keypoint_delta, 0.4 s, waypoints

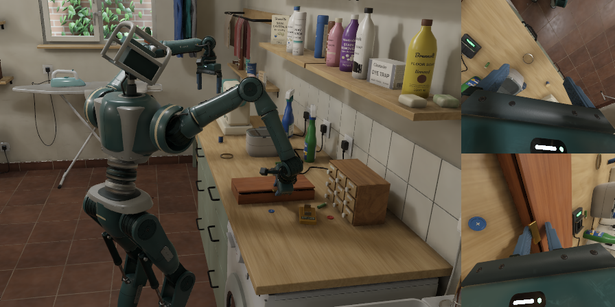R 196 715 1566, -14 72 68, -13 -69 71, 28. L -92 424 2029, 0 100 0, -76 0 65, 110. Base. Camera 774, 1 34 94, 100 -2 0

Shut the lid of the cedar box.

R500505499500498502500497501 L500500500 B500500500
